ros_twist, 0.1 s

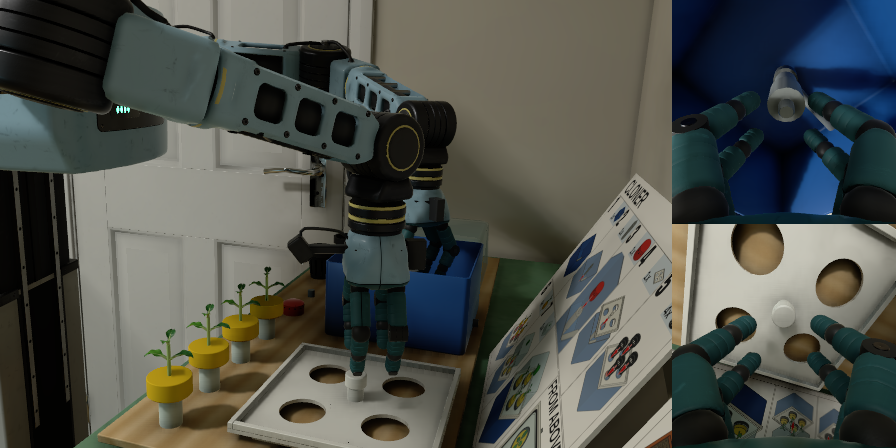R 497 -221 941, 0 0 -100, -25 97 0, 43, tips 19 -30 131, 19 29 131, -19 29 131, -19 -29 131. L 534 34 948, -1 0 -100, 79 61 0, 38, tips 19 27 131, 19 -27 131, -19 -27 131, -19 27 131. Base. Camera 554 -832 1219, -16 96 -22, 99 17 3

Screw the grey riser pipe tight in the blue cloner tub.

right_twist: {linear: {x: 0.000, y: 0.000, z: 0.000}, angular: {x: 0.00, y: 0.00, z: 0.00}}
right_gripper: {position: 0.043}
right_thumb: {thumb_x: 0.000, thumb_y: 0.000, thumb_z: 0.000}
right_index: {index_x: 0.000, index_y: 0.000, index_z: 0.000}
right_middle: {middle_x: 0.000, middle_y: 0.000, middle_z: 0.000}
right_ring: {ring_x: 0.000, ring_y: 0.000, ring_z: 0.000}
left_twist: {linear: {x: 0.015, y: 0.035, z: -0.002}, angular: {x: -0.02, y: 0.08, z: 2.20}}
left_gripper: {position: 0.038}
left_thumb: {thumb_x: 0.000, thumb_y: 0.000, thumb_z: 0.000}
left_index: {index_x: 0.000, index_y: 0.000, index_z: 0.000}
left_middle: {middle_x: 0.000, middle_y: 0.000, middle_z: 0.000}
left_ring: {ring_x: 0.000, ring_y: 0.000, ring_z: 0.000}
cmd_vel: {linear: {x: 0.000, y: 0.000}, angular: {z: 0.00}}
